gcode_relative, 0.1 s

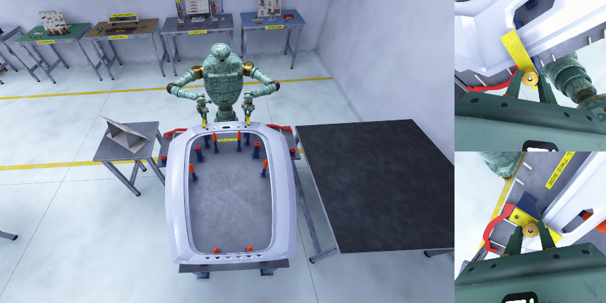R 437 -196 297, 0 0 -100, 70 71 0, 32. L 440 201 296, 0 0 -100, -64 -77 0, 32. Base. Camera 1734 15 1481, -60 -1 -80, 4 100 -4

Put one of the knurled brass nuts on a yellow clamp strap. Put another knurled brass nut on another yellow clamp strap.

T1 G91 G1 X0.0 Y0.0 Z0.0 A-0.1 B0.0 C-12.7 S21.6
T2 G91 G1 X-0.3 Y-0.4 Z0.0 A0.1 B0.0 C-12.5 S22.8
